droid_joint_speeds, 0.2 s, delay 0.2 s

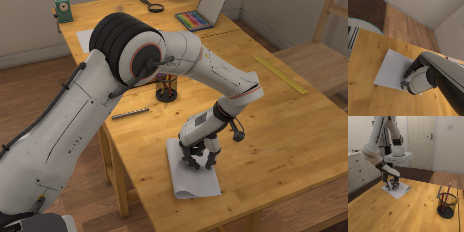R joints 73 44 87 -134 -79 58, 280 -507 25, -5 -18 -98, 51 84 -18, 2, tips 22 52 177, 22 87 178, 9 62 106, -14 57 94, -31 56 85. Torso joints 473. Camera -390 -107 864, 70 -32 -64, -41 -91 0

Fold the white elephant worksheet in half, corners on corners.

[0.12, 0.43, -0.59, 0.49, -0.87, 0.34, 0.98, 0.000, 0.000, 0.000, 0.000, 0.000, 0.000, 0.000, 0.000, 0.000, 0.000, 0.000, 0.000, 0.000, 0.000, 0.000, 0.001]
